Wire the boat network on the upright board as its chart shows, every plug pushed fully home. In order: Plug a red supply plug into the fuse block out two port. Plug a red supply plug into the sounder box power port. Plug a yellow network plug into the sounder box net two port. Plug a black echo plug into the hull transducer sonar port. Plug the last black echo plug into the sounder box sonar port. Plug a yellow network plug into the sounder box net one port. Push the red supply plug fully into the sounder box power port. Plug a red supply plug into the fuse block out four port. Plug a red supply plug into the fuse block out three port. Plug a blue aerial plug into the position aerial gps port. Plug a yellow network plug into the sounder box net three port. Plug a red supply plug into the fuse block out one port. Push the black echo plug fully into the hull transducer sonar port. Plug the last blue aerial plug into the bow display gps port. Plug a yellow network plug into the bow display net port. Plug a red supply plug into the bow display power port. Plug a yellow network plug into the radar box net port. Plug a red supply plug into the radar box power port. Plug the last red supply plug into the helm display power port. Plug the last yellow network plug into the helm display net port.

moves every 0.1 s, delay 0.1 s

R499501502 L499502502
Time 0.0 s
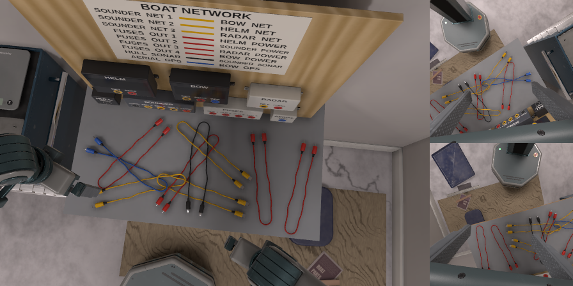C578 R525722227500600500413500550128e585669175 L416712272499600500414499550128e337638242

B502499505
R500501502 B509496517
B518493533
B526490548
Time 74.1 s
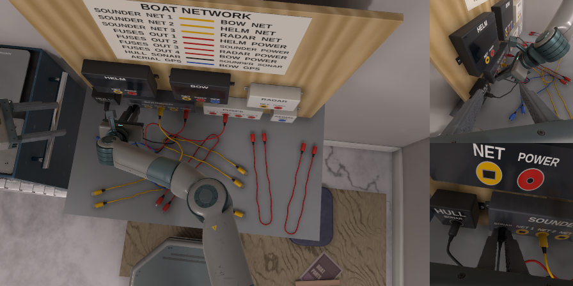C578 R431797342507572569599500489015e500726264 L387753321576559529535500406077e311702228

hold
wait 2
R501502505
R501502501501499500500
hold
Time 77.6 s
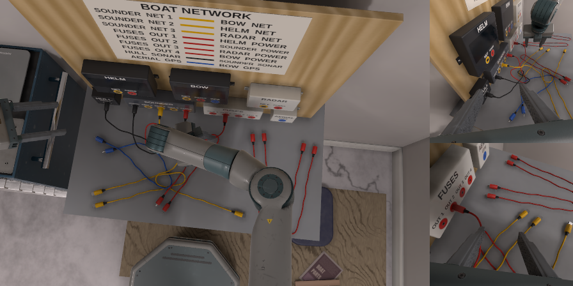C578 R503795305556583502504500400070e537715269 L387753321576559529535500406077e311702228

R548522473497531487500e516518494
R535519479497523490500e520535489
R524514486497515493500e521540487
R514509493498509496500e517527490
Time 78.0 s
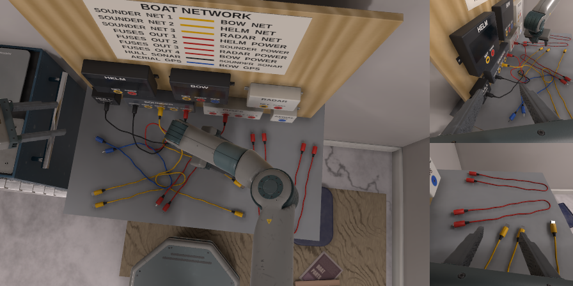C578 R520801295564574478468500405075e539719268 L387753321576559529535500406077e311702228

R508505498e513514494
Re510502498
hold
hold
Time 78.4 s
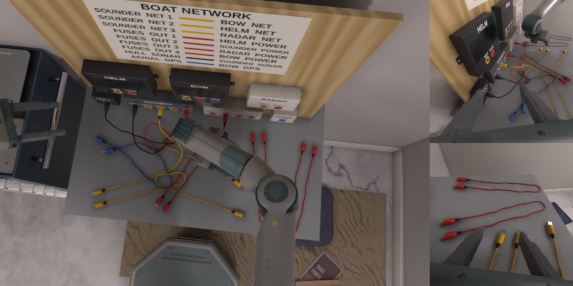C578 R523803293565571472460500408075e541727265 L387753321576559529535500406077e310702228

hold
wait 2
R501504502
hold
hold
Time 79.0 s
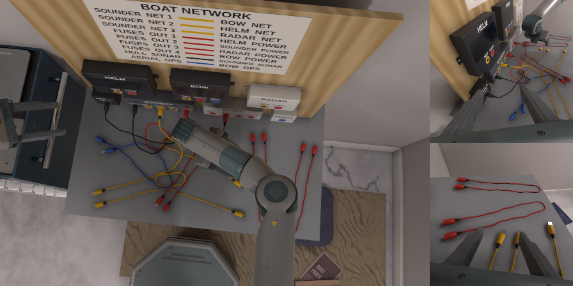C578 R523803293565571472461500408075e541727265 L387753321576559529535500406077e311702228

hold
R501504502500500500461
R502507502
R504512501e510497499
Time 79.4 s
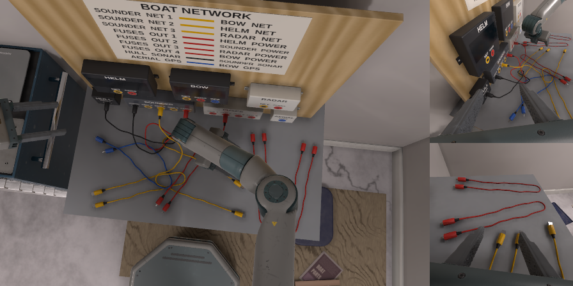C578 R523803293565571472461500408058e541727265 L387753321576559529535500406077e311702228

R507521500e508496500
R508528500e506497500
R507531500e503496501
R504529501e502499500
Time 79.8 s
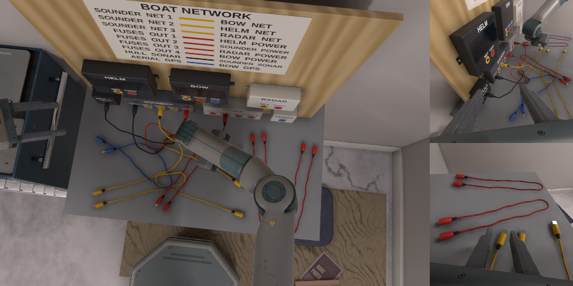C578 R525809292565571472461500408036e541728265 L387753321576559529535500406077e311702228

R502523501
R501516502
R501510502
R501506503500499500464
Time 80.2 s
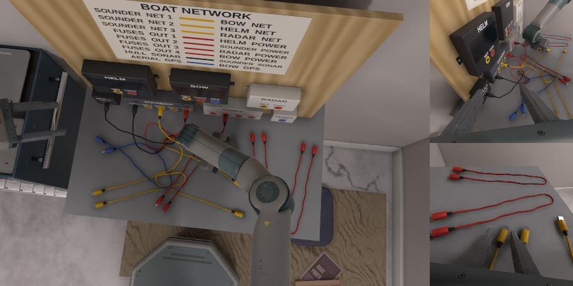C578 R526815292565571472460500408036e538730265 L387753321576559529535500406077e311702228

hold
hold
hold
R500502502
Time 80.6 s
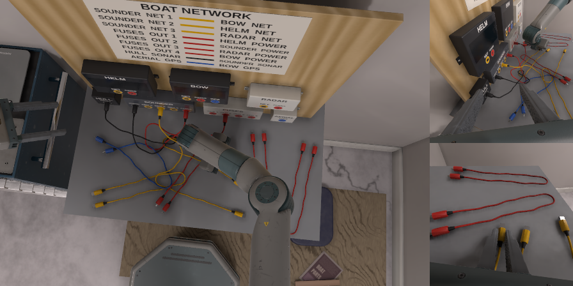C578 R526816292565571473461500408015e538730265 L387753321576559529535500406077e311702228

R500496503
R498487504500498501500
R489476511501492504500e513465509
R479469518502485508500e513453511
R463469526502475512500
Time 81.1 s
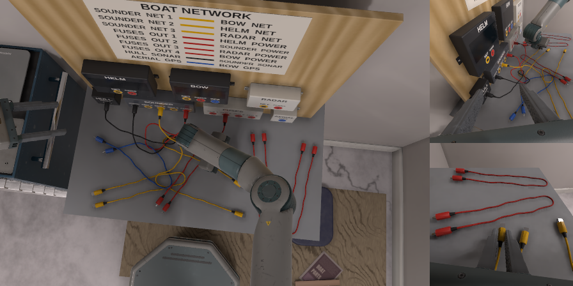C578 R525812293565572475464500407015e539727266 L387753321576559528535500406077e311702228

R450474532502467515500
R440481535501461516500
R434485535500457515500
R432487533498455512500
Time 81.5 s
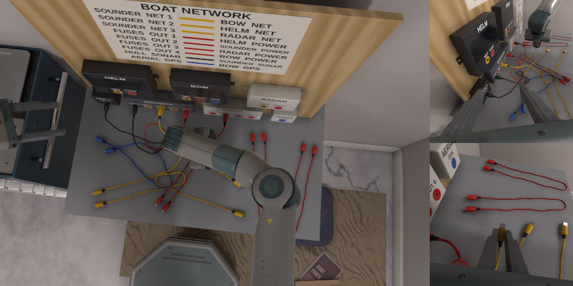C578 R511803301559581497495500400015e538714269 L387753321576559529535500406077e311702228

R430488532498454509500e482481505
R430490530499454505500e478483504
R429491530500453502500e473483504
R430492530503453498500e467481504
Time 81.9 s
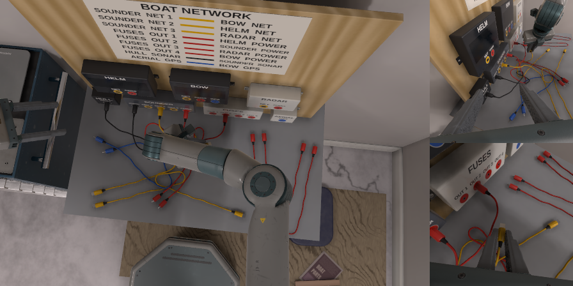C578 R487798312543587524549500413015e529709271 L387753321576559529535500406077e311702228

R429493530505454496500e466481502
R428494531509455494500e463483501
R427494531512456494500e463485500
R430497531514459495500e467489499
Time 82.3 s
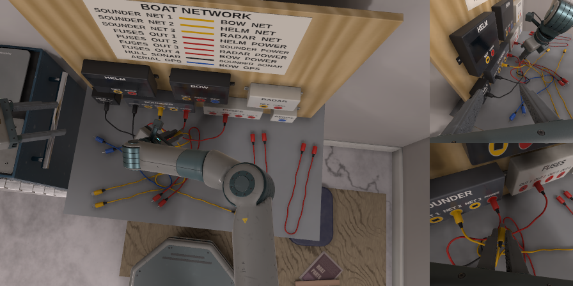C578 R467795320531584545582500443015e520706271 L387753321576559529535500406077e311702228

R436499531514463496500e473491498
R452506530512473497500
R470514528508482499500
R485517522505491500500
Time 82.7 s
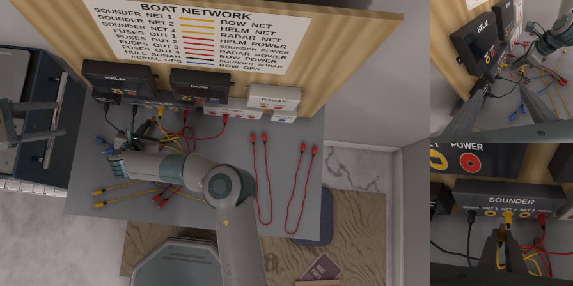C578 R446794330513575565598500482015e510705270 L387753321576559529535500406077e311702228

R495514516
R499510509
R501506505
R501503503
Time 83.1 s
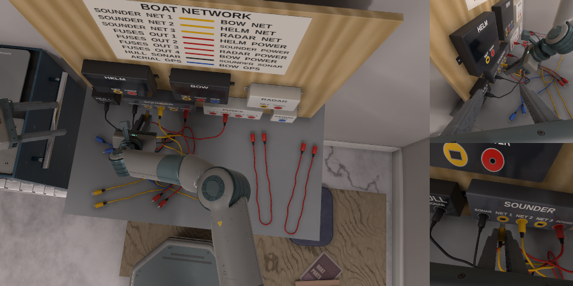C578 R442798335507572569599500489015e508710269 L387753321576559529535500406077e311702228

hold
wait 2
R501502505498499501500
R500501508497499502500
R501501512497499502500
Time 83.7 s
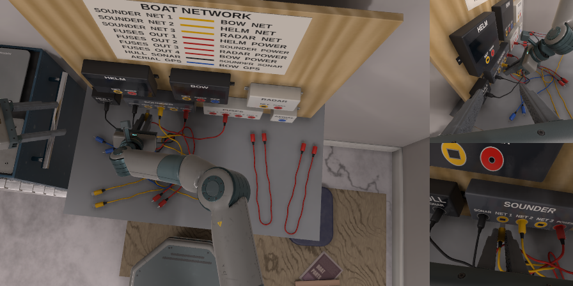C578 R442798336507572569599500490015e508710269 L387753321576559529535500406077e311702228

R501501515497499502500
R502502517
R501502517
R502503516
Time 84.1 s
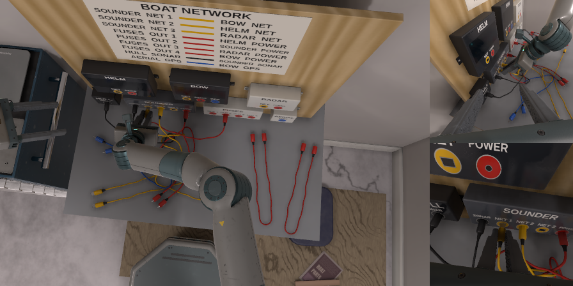C578 R442798339505574567600502491015e509710269 L387753321576559529535500406077e311702228

R502503514
R502503513
hold
hold
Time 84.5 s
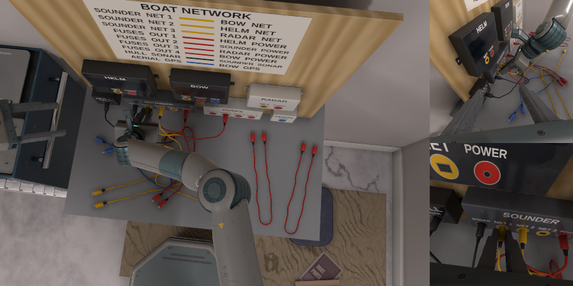C578 R442798341504575566600502491015e508711269 L387753320576559529535500406077e311702228

hold
hold
R501503505501500499500
R501503501501500498500
hold
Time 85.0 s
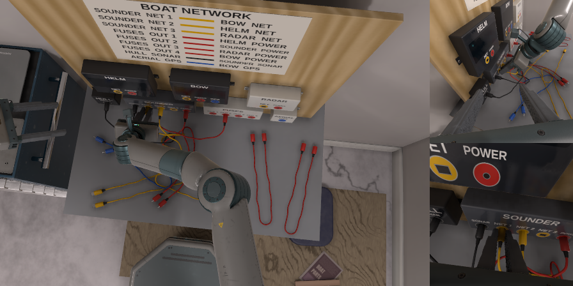C578 R442798341505575566600502491015e508711269 L387753321576559529535500406077e311702228

hold
hold
hold
R501503501500501500514
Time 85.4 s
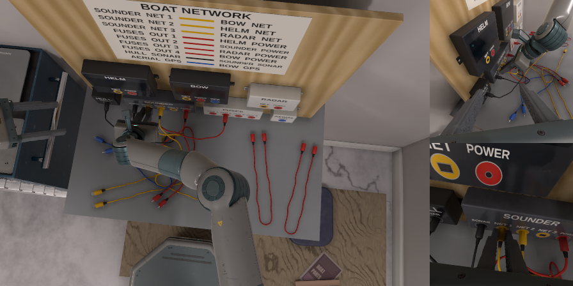C578 R442798341506574567600500491015e507711269 L387753321576559529535500406077e311702228

hold
hold
hold
R500499499
R499495495
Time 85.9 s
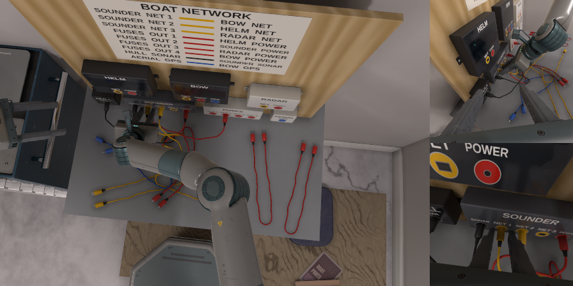C578 R443798341506574567600500490029e507711269 L387753321576559529535500406077e311702228

R501487488
R503479479e514466505
R513477472
R527481469500500500500
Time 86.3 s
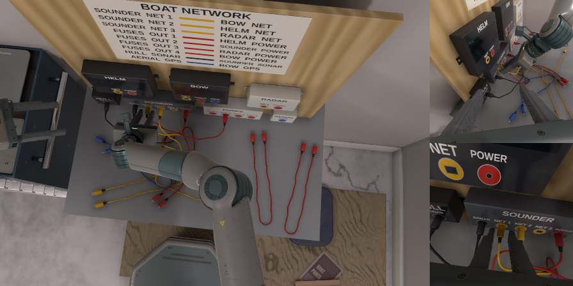C578 R442794337506574567600501490029e509707270 L387753321576559529535500406077e311702228

R544489472501500499500
R559495480502501499500e551474503
R566500490502501499500e555478500
R567502500502501500500e554482498
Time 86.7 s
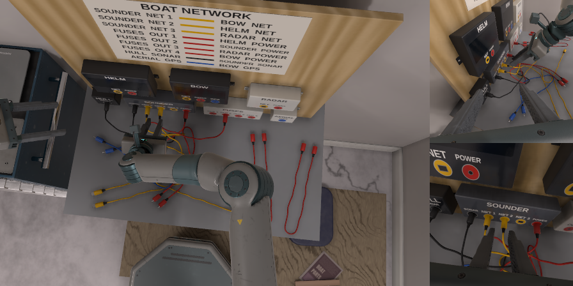C578 R453789328506573568600500491029e522700272 L387753321576559529535500406077e311702228

R557503505502501500500
R542503508
R525504508
R513506509
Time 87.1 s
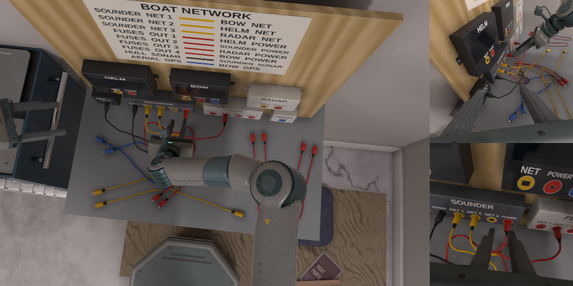C578 R472788328507571570599501490029e538697271 L387753321576559529535500406077e311702228

R506511512
R504517516
R503521520
R503523521e492507501
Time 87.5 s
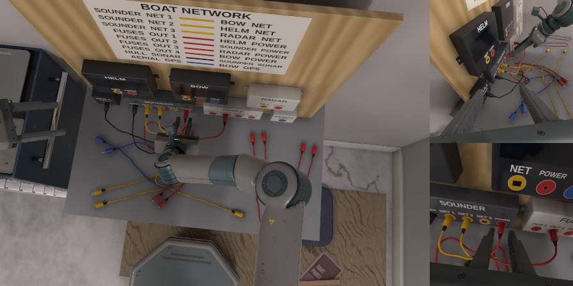C578 R475791331507570571599500490029e540699270 L387753321576559529535500406077e311702228

R503521520
R502516515
R501511510
hold
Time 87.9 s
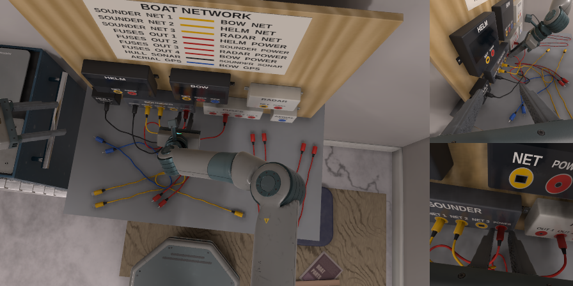C578 R476797337507571570599500489029e537703271 L387753321576559529535500406077e311702228

hold
hold
R501502502500500500471
hold
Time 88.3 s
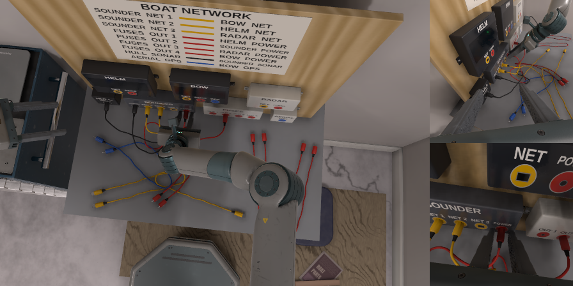C578 R476798338507571571599500489029e537704270 L387753321576559529535500406077e311702228

hold
hold
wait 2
R502503504497500500500
R502503507495501500500
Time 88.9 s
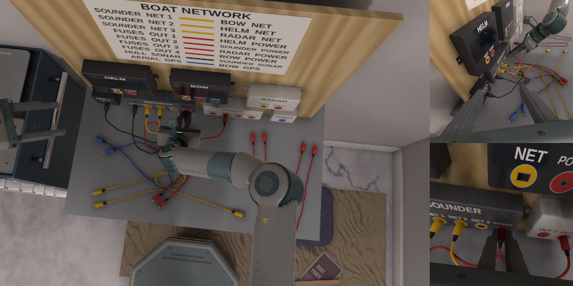C578 R476798338507571571599500490015e537704270 L387753321576559529535500406077e311702228

R502504509494501500500
R502504510495501500500
R503504510
hold
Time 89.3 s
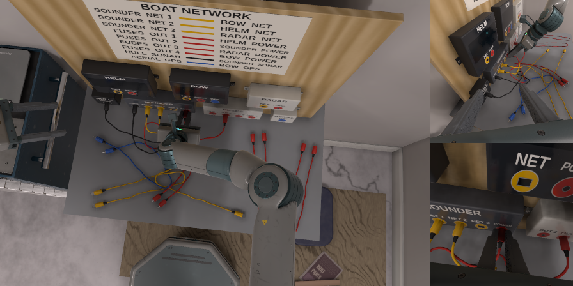C578 R476797338507575566599500489015e536703271 L387753320576559529535500406077e311702228

R503504510500500500500
hold
hold
hold
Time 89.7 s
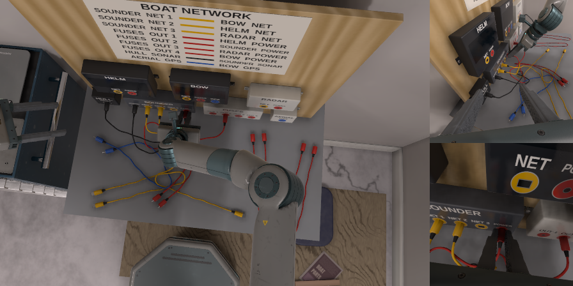C578 R476797338507576565599500489015e536703271 L387753321576559529535500406077e311702228

R503504506
R502504502500500500500
R502504501
hold
hold
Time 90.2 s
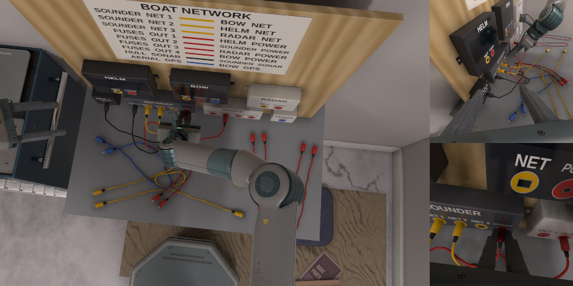C578 R476797338507576565599500490015e537702271 L387754321576559528535500406077e311702228

hold
hold
R502504502500500500514
hold
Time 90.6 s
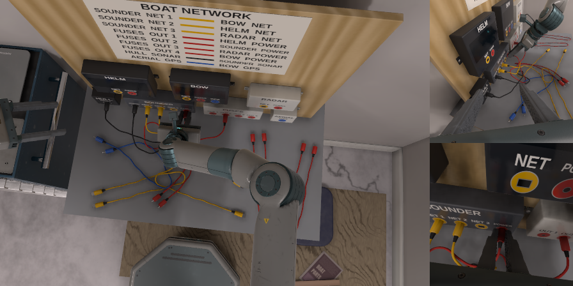C578 R476797338506576565599500490015e537702271 L387753321576559529535500406077e311702228

hold
hold
R500500499
R499495495
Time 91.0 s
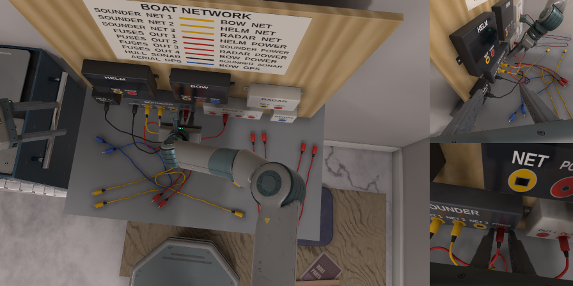C578 R477798338507576565599500490029e538703271 L387753321576559529535500406077e311702228

R500488488
R504480478499500500503e514470499 Le492496485
R513478470498499500510e524465497 Le492496485
R529484467497498500500e538467493
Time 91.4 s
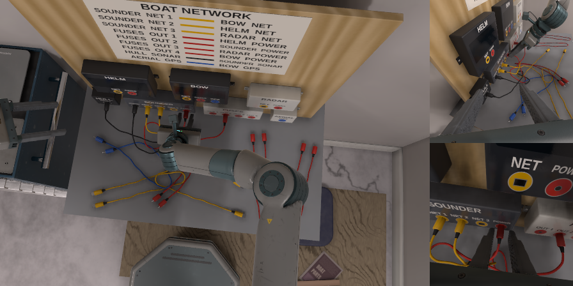C578 R476795335507576565599500490032e539700270 L387753321576559529535500406077e310702228

R547494468496496500509e552473488
R562503474496495500500e564479482
R572509480496494500510e574490475
R577512485496494500500e582499467
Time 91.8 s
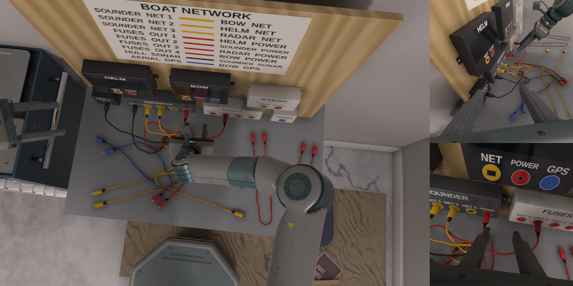C578 R488790324504577563600500493048e553692267 L387753321576559529535500406077e311702228

R577515488496494501509e586510460
R577518490496494501500e585519452
R574523493497494500507
R570528498499495500500e564526452
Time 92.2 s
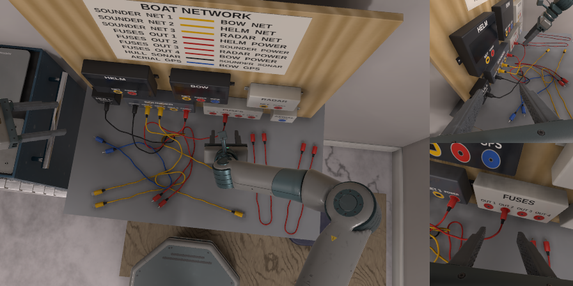C578 R512794319500580560600500500067e579695257 L387753321576559529535500406077e311703228

R560529501499496500500e551520458
R544525503500497500500e537517467
R529518503
hold
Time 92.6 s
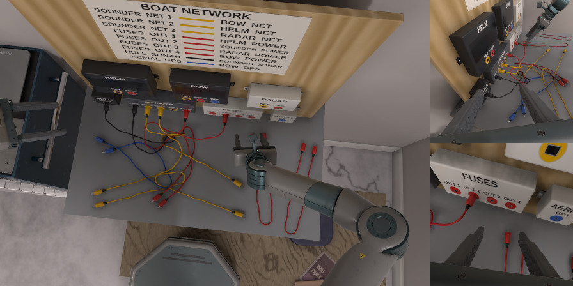C578 R532801319497581559600500505074e594703245 L387753321576559529535500406077e310703228

R507506502500499500503
hold
R502503502499500500500
hold
